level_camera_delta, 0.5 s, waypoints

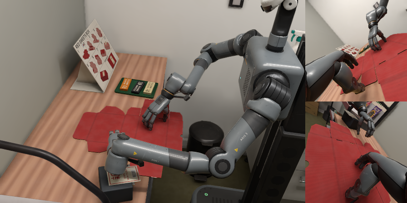R 76 914 1154, -3 100 1, -77 -2 -64, 79, tips 17 -2 123, 28 95 125, 6 93 124, -17 95 121. L -83 878 936, -7 85 52, 9 53 -84, 60, tips 17 -9 124, 27 -85 124, 6 -85 125, -16 -85 121. Base. Camera 931, 3 56 82, 100 -6 0

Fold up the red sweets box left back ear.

R504515502503501522503t499501501i500500500m500509502r500500500 L501514526500500500501t500500500i500500500r499499500 B500500500
